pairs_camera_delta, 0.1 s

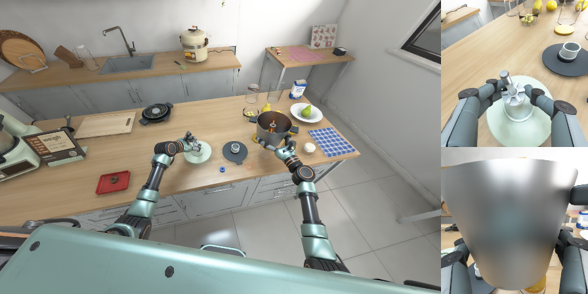R 254 -58 724, -32 -75 58, 95 -26 20, 126, tips 0 -75 145, 12 69 147, -12 66 147. L -139 -25 841, 41 -15 90, 75 61 -24, 26, tips 0 23 145, 12 -15 144, -12 -25 147. Base. Head 8 52. Camera 763, 0 -61 -79

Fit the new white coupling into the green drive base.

R: position x=+0 y=-1 z=-1 rotation rx=+0.2 ry=-0.1 rz=+0.1 grip=-15 thumb thumb_x=+0 thumb_y=+44 thumb_z=+6 index index_x=+0 index_y=-48 index_z=+3 middle middle_x=+0 middle_y=-29 middle_z=+3 | L: position x=+0 y=+22 z=+26 rotation rx=+0.0 ry=-0.1 rz=+0.0 grip=-16 thumb thumb_x=+0 thumb_y=-9 thumb_z=-3 index index_x=+0 index_y=+2 index_z=-1 middle middle_x=+0 middle_y=+13 middle_z=-3
